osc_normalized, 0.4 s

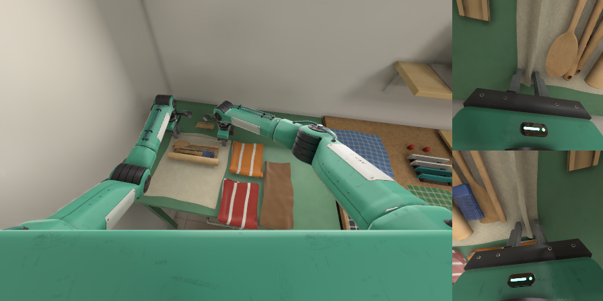R 677 7 793, 1 0 -100, 98 -19 1, 26. L 727 264 793, 0 0 -100, -98 18 0, 26. Base. Head 0 55. Camera 128 1 1505, 57 0 -82, 0 -100 0

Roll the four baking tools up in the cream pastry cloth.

[-0.015, 0.003, -0.006, 0.001, 0.007, 0.000, 0.63, -0.017, 0.006, 0.001, 0.000, 0.000, 0.000, 0.63, 0.000, 0.000, 0.000, 0.000, 0.000]
